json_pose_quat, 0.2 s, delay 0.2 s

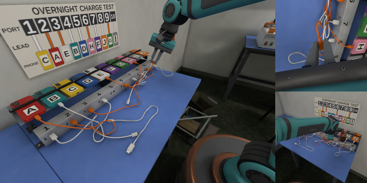R 473 -372 156, 33 -11 -94, 92 -18 34, 12. Camera 526 227 403, 4 -80 -59, -100 -4 -2
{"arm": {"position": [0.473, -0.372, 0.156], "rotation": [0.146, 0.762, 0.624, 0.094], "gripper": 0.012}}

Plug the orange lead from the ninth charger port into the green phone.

{"arm": {"position": [0.510, -0.386, 0.150], "rotation": [0.130, 0.625, 0.760, 0.124], "gripper": 0.000}}
